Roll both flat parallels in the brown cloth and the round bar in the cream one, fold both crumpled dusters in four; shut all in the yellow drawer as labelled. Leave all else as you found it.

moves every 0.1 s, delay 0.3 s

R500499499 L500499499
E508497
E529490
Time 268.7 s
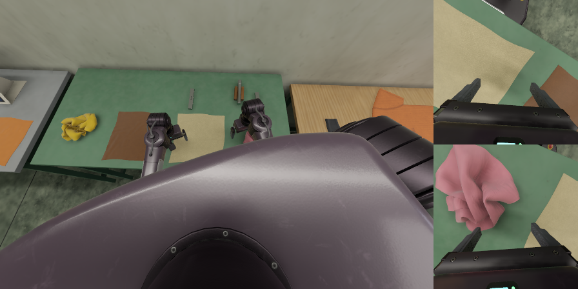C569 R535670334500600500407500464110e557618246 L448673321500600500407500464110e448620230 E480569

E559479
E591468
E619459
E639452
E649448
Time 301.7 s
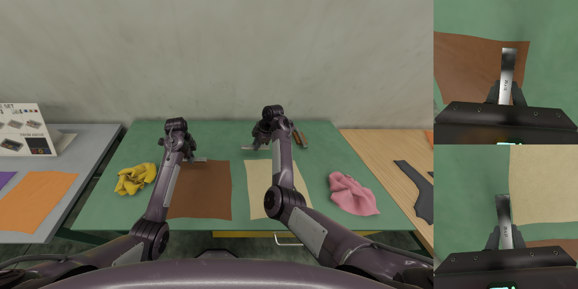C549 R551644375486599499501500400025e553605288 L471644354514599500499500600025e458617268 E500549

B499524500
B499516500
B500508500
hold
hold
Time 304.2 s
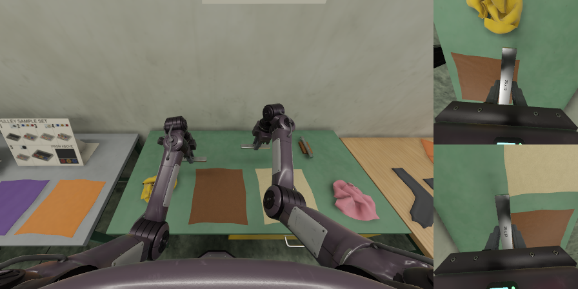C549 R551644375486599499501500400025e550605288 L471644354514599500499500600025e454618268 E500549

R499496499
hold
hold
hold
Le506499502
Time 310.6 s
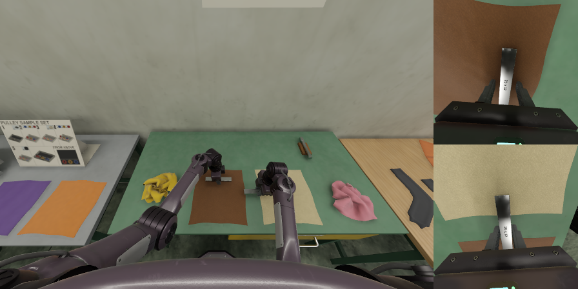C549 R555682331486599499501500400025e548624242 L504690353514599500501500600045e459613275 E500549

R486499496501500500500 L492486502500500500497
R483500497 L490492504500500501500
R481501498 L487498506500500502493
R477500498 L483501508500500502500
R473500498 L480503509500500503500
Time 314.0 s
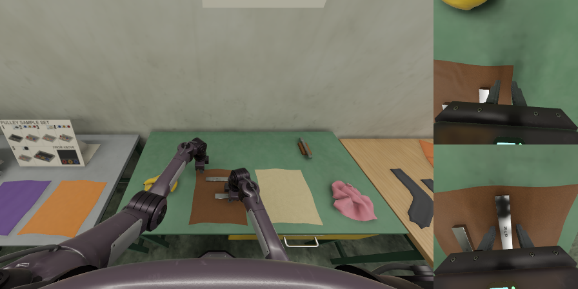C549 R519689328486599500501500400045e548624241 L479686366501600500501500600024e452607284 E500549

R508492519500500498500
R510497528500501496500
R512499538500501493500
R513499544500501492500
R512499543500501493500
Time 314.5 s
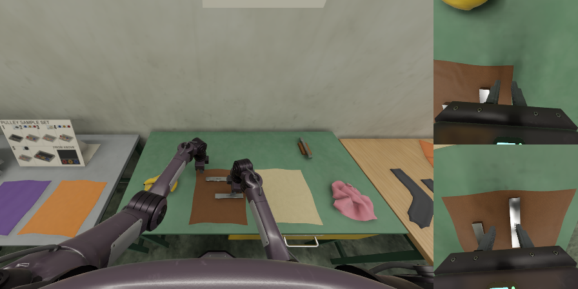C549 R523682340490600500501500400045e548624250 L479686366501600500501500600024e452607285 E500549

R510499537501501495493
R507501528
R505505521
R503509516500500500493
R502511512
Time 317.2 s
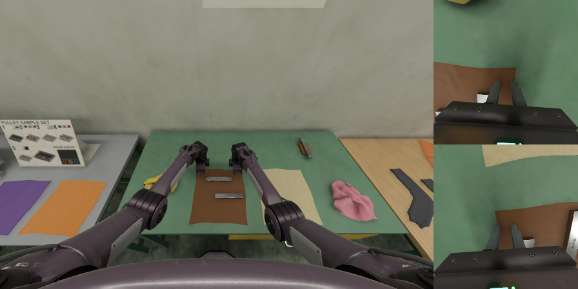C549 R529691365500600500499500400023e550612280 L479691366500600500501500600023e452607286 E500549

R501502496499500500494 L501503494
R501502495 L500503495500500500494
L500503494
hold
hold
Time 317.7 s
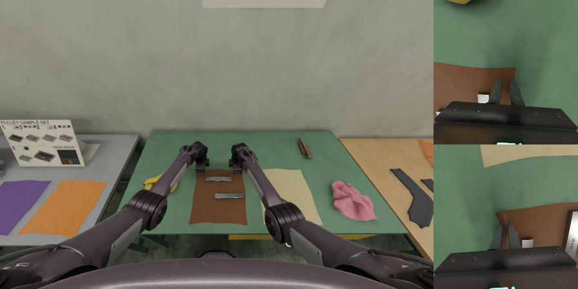C549 R529691364500600500499500400011e551613278 L480691365500600501501499600013e452608284 E500549

R500502496500500500497 L500502495499500500497
R500502495
R501502496499500500503 L500502496
hold
hold
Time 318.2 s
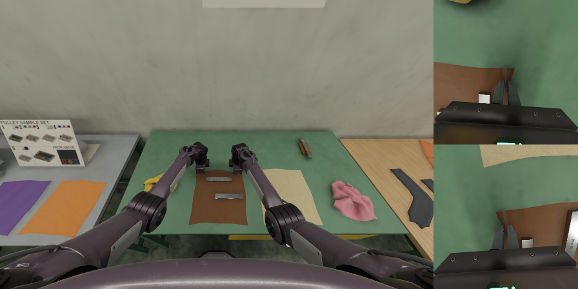C549 R529691364500600501499501400006e551613278 L480691364500600501501499600008e451608284 E500549

R501502496500500500497 L500502496499500500497
L500502495
R501502497499500500497 L500502495500500500505
L499502496
R500502497500500500505 L499502496499500500500
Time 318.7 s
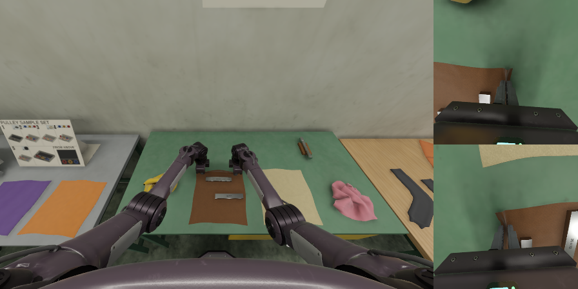C549 R529691364500600501499501400009e551613277 L480691364500600500501500600002e451608284 E500549

hold
hold
hold
R501502497499500500497 L499502497499500500497
hold
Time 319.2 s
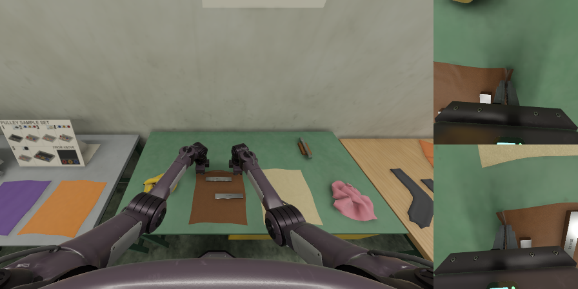C549 R529691363500600501499501400003e551613277 L480691364500600500501500600004e451608283 E500549

hold
R500502497500500500504 L499502497500500500504
L499502497500500500504
R501502497499500500504
hold
hold
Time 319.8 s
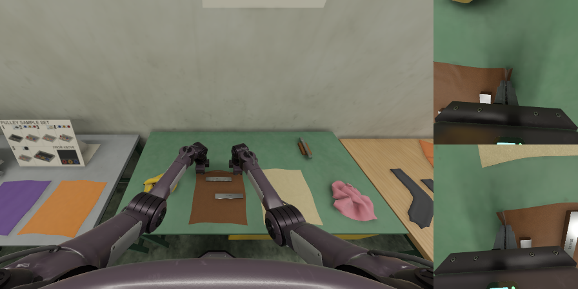C549 R529691363500600501500501400002e551613277 L480691364500600500501500600002e451608283 E500549

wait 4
R501495496503500499500 L499496495503500500500
R501489495506500499500 L499489493506500500500
R501486494509500500500 L499486492509500500500
R501487492511500500500e506512475 L499487491510500500500
R501491490513500500500 L499491489513500500500
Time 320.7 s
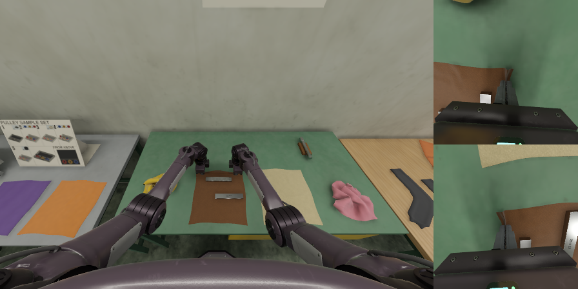C549 R529689362500600505500505400002e552616272 L479689362500600505501495600002e449612278 E500549

R501493489515500500500 L499493489515500500500
R501495488516501499500 L499495488515500500500
R501496488515500499500 L500496488515500500500
R501498489514500500500 L500498489514500500500
R500500490513500500500 L499500490513500499500
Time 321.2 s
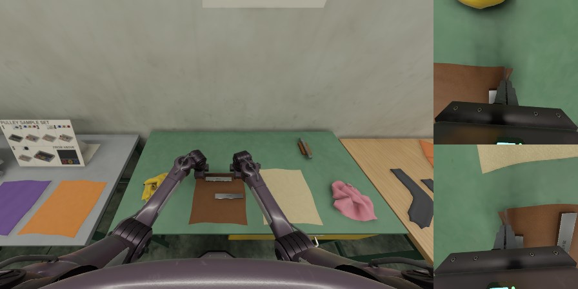C549 R530684358500596527499527404002e560623256 L480684358500596527501473596002e436619263 E500549

R500502491511500500500 L499501491512500499500
R501503492510500500500 L500503492510500500500
R501505493509500500500 L500505493509500500500
R501505494508500500500 L500506494508500500500
R500503496 L499503496505500500500
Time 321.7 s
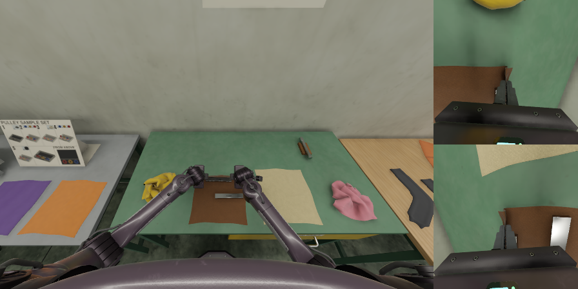C549 R530684353500587550500550413002e571624245 L480684353501587550501450587002e421618258 E500549

hold
L500500499
R501500499
hold
hold
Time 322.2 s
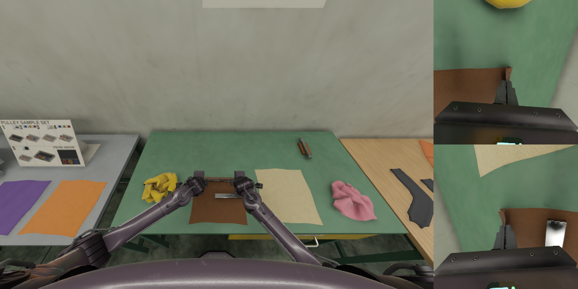C549 R530686351500582557500557418002e574623243 L480686351501582557501443582002e417616258 E500549

R501499499501500500510 L500499499500500500510
R500499499501500499505 L500499499500500500505
R500500498500500499506 L499499499500499500506
L499500499
R500500498 L500500498
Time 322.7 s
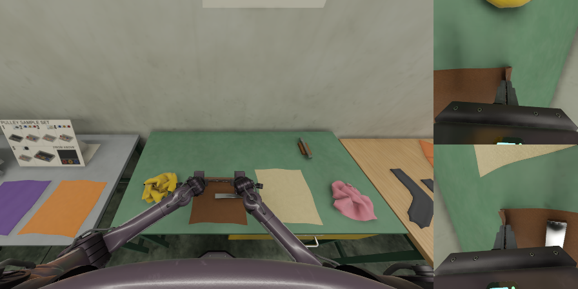C549 R530686351500582558500558418002e574623243 L480686351501582557501443582002e417616258 E500549

R500500498 L501500497
R500501497 L501501497
R500501496 L500501496
R500501495 L500501495
R500501495 L500502495
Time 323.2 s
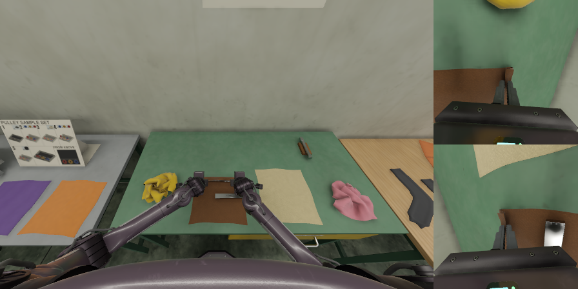C549 R530687351500582557500557418005e574623243 L480687350501582557500443582005e417616257 E500549

R500502495 L500502495
R500502495 L500501495
R500501495 L500501495
R500501495 L500501495
R500501495 L500501494
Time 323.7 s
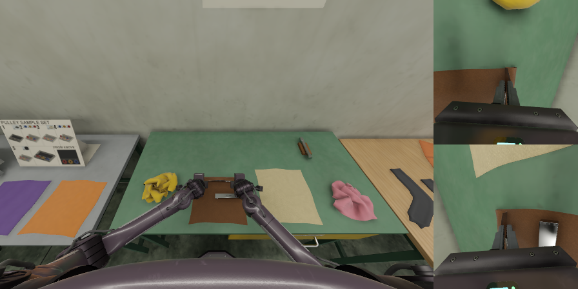C549 R530688348500582557500557418006e575623241 L480688348501582557500443582005e417616257 E500549

R500501494 L500502494
R500501494 L500501495
L500500497
hold
hold
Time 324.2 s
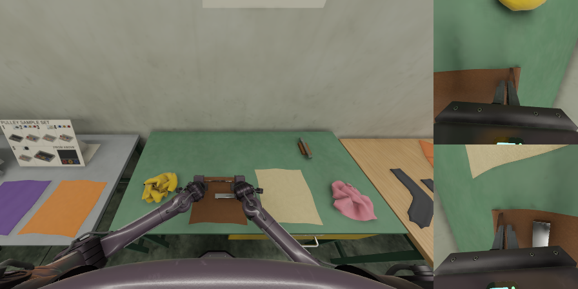C549 R530689346500582557500557418006e576623240 L480689346501582557500443582005e416616256 E500549

hold
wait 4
R500492498498500500500 L500493498499501500500
R500485496496500500500 L500487497498501500500
R499486494495500500500 L499487495497500501500
R499489493494500500513 L498489493496499501506
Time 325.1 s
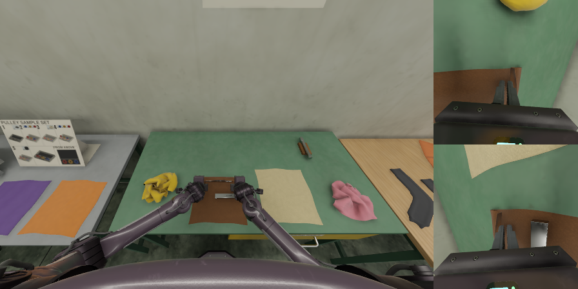C549 R530689346500582557500557418006e576623240 L480689346501582557500443582005e415616255 E500549

R497492491492500501500 L496492490493500500500
R495496488489501500526 L494493488491500500513
R493497485487500500500 L490494485489500500500
R492498483486500500539 L486496483486500500518
R492499482485500500500 L485497482485500500500
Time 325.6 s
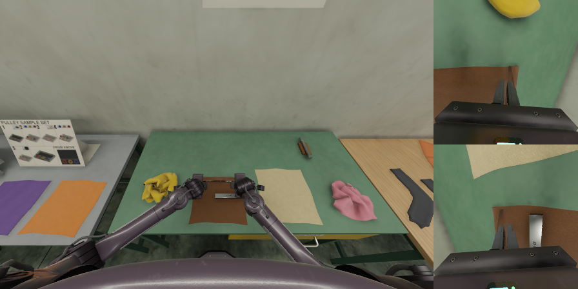C549 R528683341500590544499544410006e573624239 L478682342501588547501453588006e416618251 E500549

R492500484485500500500 L486498481486500501500
R492502485484500500500 L487499480486500501500
R493504487484499500500 L487499480486500500500
R494506489486499501500 L489500482488500500500
R496508491489500500500 L492500485491500501500
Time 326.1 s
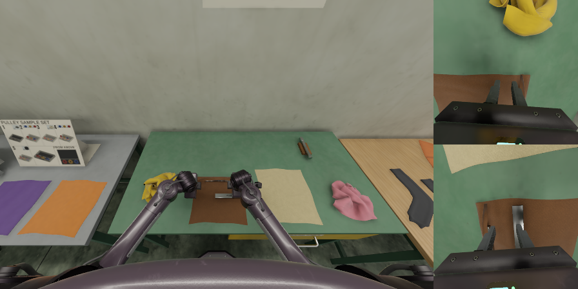C549 R524683333500599516500516401045e562625242 L470681332501597523501477597024e432624240 E500549

R498510494494500500500 L496499491495500501500
R499511497 L499499497
R500510498
R501507499
R501504499
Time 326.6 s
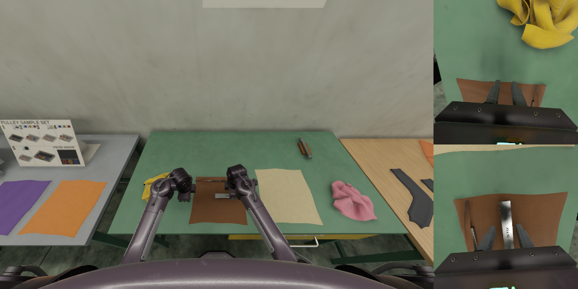C549 R522687329500600500501500400045e555625245 L466681326501600509501491600024e443625237 E500549

hold
hold
R500499499500500500492
hold
R500500499501500500492
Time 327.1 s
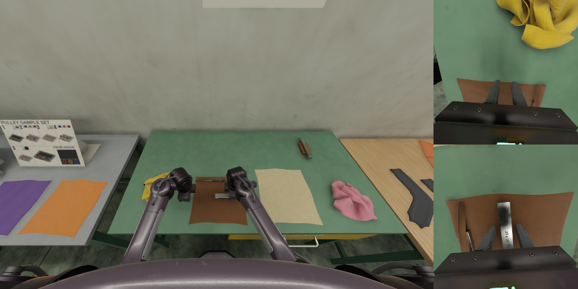C549 R522690329500600500501500400045e555625245 L466681326500600509501491600024e443625237 E500549

hold
R501499499500500500492
hold
hold
R500500499500500500492
hold
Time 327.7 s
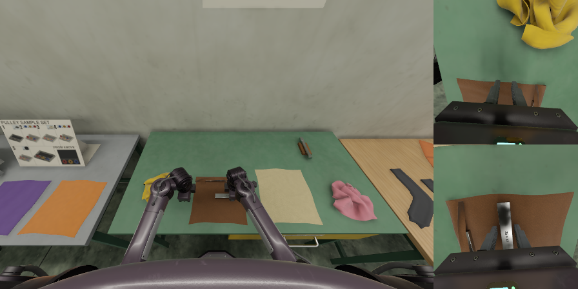C549 R522690329500600500501500400029e555625245 L466681326500600509501491600024e443625237 E500549

R500499499500500500492
hold
R500499499500500500492
hold
hold
hold
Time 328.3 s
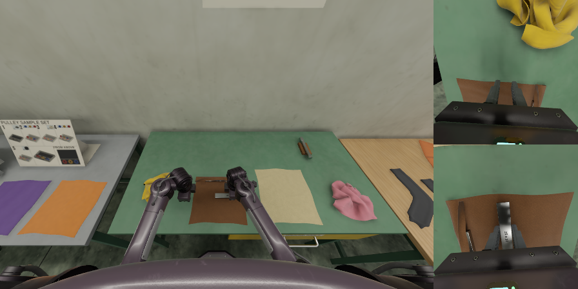C549 R522690329500600500501500400025e555625245 L466681326500600509501491600024e443625237 E500549

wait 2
Re503500504
R500497500
R500490501
R498482503
R498481504
R497485506
R494491510
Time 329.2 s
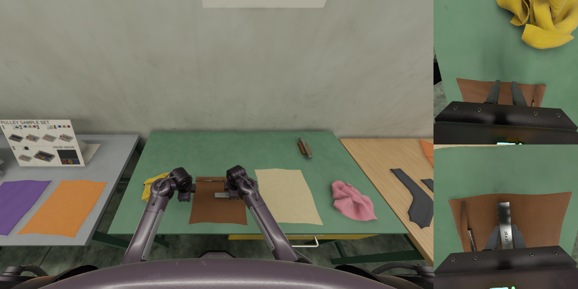C549 R522686330500600500501500400025e555625246 L466681326500600509501491600024e443625237 E500549

R492496513
R489497517
R487497521
R485497523
R484498523
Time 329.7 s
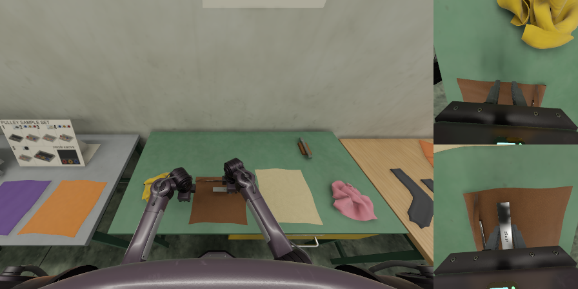C549 R518683336500600500500500400025e552623253 L466681326500600509501491600024e443625237 E500549

R486497522
R488497519
R491497514
R494498508
R498499504
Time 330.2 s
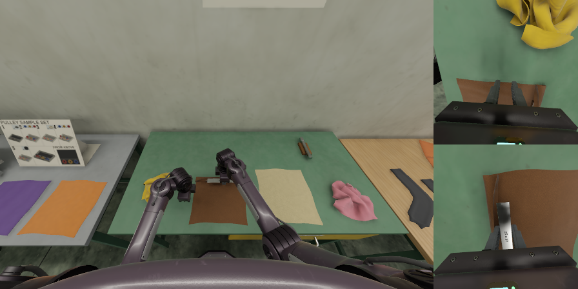C549 R510682349500600500501500400025e547618267 L466681325500600509501491600024e443625236 E500549

R500501501
R500503500
R500504500
R501505499
R501505499
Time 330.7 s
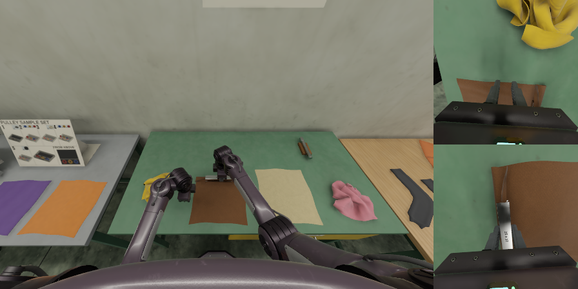C549 R508684352500600500501500400025e545617270 L466681325500600509501491600024e443625236 E500549

hold
hold
hold
hold
R500499499
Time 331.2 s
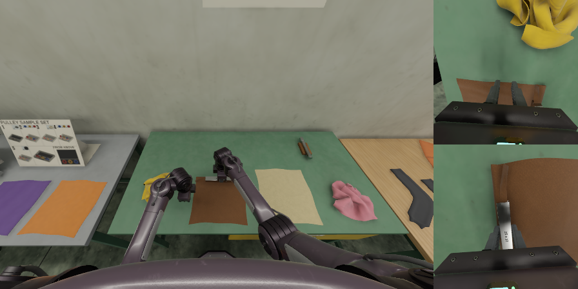C549 R508686352500600500501500400025e546616270 L466681325500600509501491600024e443625236 E500549

R500500499500500500520
hold
hold
hold
R501500498
hold
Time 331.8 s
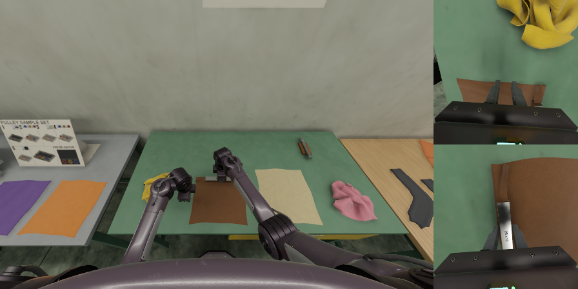C549 R508686352500600500501500400045e545616271 L466681326500600509501491600024e443625237 E500549

R501499499
R502493498 L501499497
R503486497 L502499495
R504484496 L504499493
R505485494500500500496 L504499492
R507491490 L505500490499500500500
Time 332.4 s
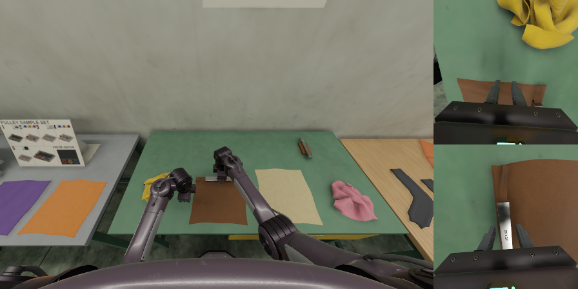C549 R509683352500600500501500400045e546617270 L467681324500600509501491600024e443625236 E500549

R508497485500500500492 L506500489
R511501477 L507500487499500500500
R514501469500500500496 L508501485498500500497
R516501463 L509501483498500500500
R517502459500500500496 L509501482498500500500
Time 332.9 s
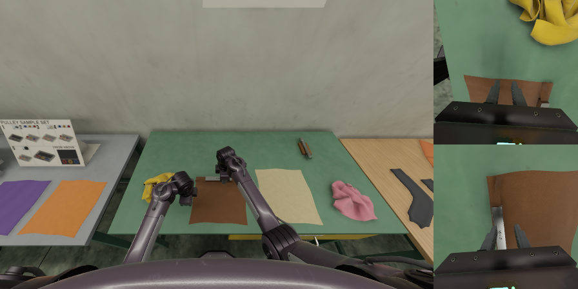C549 R512680345500600500501500400037e549620262 L469681320500600508501492600024e443625232 E500549

R518503457 L509502482497500500500
R517503456500501500496 L510502482497500500500
R516503457 L509502483498500500500
R514504459500500500495 L508503483498500500500
R512504465 L507503484498500500500
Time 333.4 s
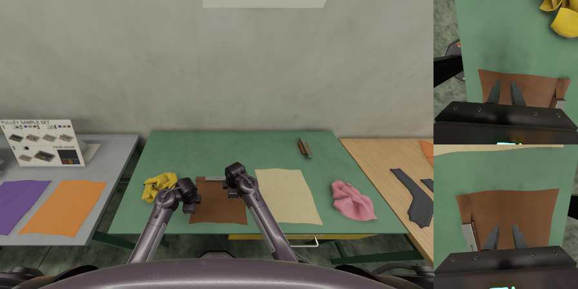C549 R522681323500600501500501400025e557625240 L474682311500600503501497600021e444625228 E500549

R509504470 L505503485
R506505475 L504504488
R504507480 L503506489
R503509483 L503507489
R502510485 L502507491
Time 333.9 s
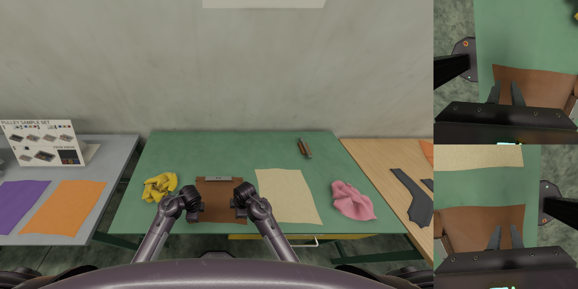C549 R528684304500600501500501400020e565623223 L478685303500600500501500600021e442624224 E500549

R501506491 L502504494
hold
hold
hold
hold
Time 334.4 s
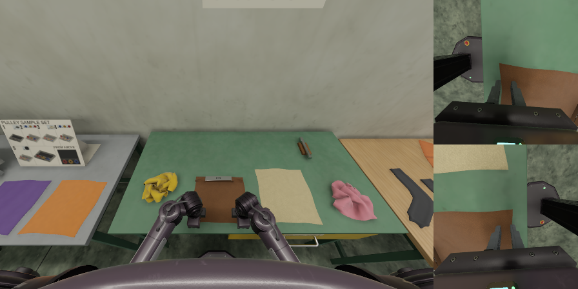C549 R529687300500600501500501400020e568622219 L479687299500600500501500600021e438623223 E500549

R500503499 L500504500
R500507499 L500507501
R500509499 L500508501
R499507499 L500507501
R499505499 L499505501
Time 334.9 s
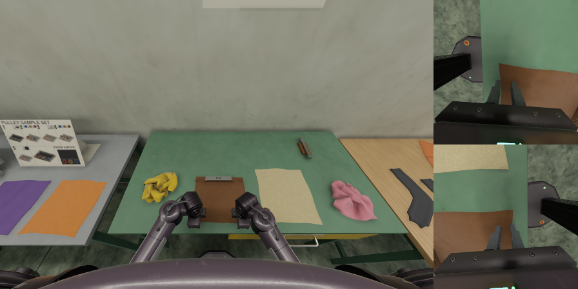C549 R529689300500600500500500400020e568622219 L479689300500600500501500600021e437624224 E500549

R500503499500500500496 L500503501500500500495
L500502501
R500502499500500500494 L500502502500500500494
R500502500
L500502502500500500494
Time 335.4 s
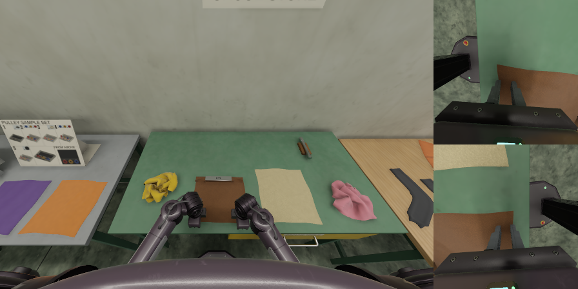C549 R529691300500600501500501400020e568622220 L479691301500600500501500600022e437624226 E500549

R500502502500500500495
R500502503 L500502502501500500497
R500502503500500500497
L499502502500500500497
R501502501500500500497
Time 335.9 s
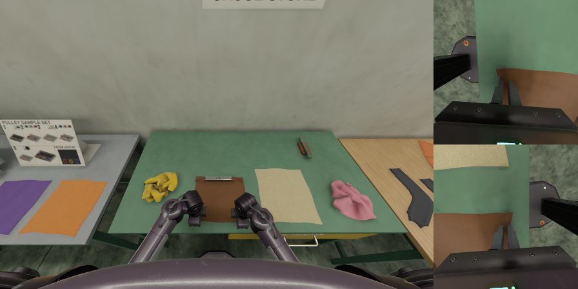C548 R529691301500600500500500400009e568623221 L479691302500600500501500600006e437624227 E500549

hold
hold
hold
R501502501
hold
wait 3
